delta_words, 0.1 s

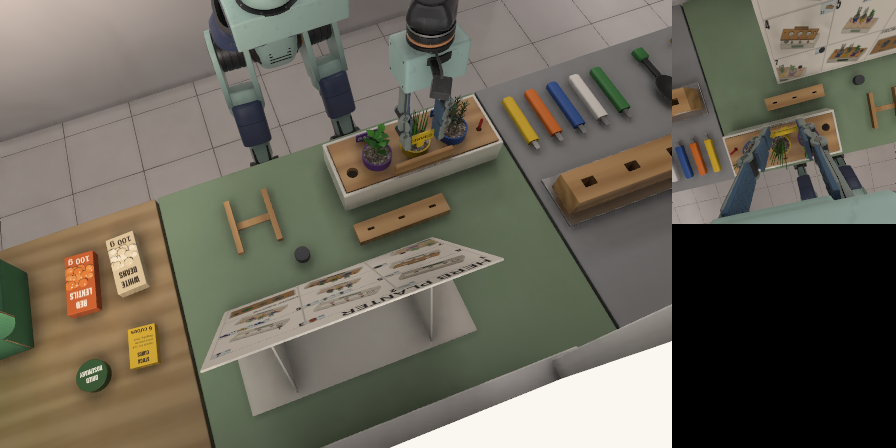R 104 674 469, 4 99 -13, -94 -1 -35, 45. Base. Camera 891, -5 91 41, 100 5 0

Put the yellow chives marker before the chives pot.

R left 30 up 22 away 38 tipaway 0 close 10 B500500500
